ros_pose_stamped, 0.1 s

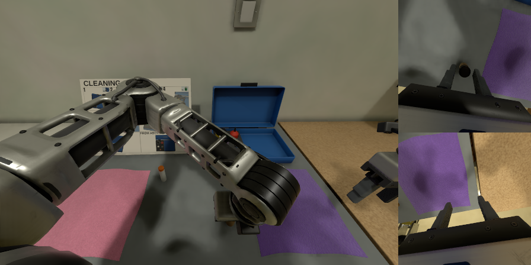R 408 -275 907, 0 0 -100, 36 -93 0, 60. L 294 3 842, 24 9 -97, 36 -93 0, 40. Base. Head 20 38. Camera 121 30 1216, 74 27 -62, 35 -94 0
right_pose: {position: {x: 0.4077, y: -0.2750, z: 0.9065}, orientation: {x: -0.983, y: -0.184, z: 0.002, w: 0.001}}
right_gripper: {position: 0.0604}
left_pose: {position: {x: 0.2940, y: 0.0033, z: 0.8422}, orientation: {x: -0.974, y: -0.183, z: -0.129, w: 0.024}}
left_gripper: {position: 0.0402}
base: {forward: 0.0000, left: 0.0000, turn_left: 0.000}
head: {pan: 0.356, tilt: 0.663}

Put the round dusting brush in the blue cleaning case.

right_pose: {position: {x: 0.4075, y: -0.2748, z: 0.9067}, orientation: {x: -0.983, y: -0.184, z: 0.002, w: 0.001}}
left_pose: {position: {x: 0.2931, y: 0.0037, z: 0.8228}, orientation: {x: -0.974, y: -0.183, z: -0.130, w: 0.024}}
left_gripper: {position: 0.0312}
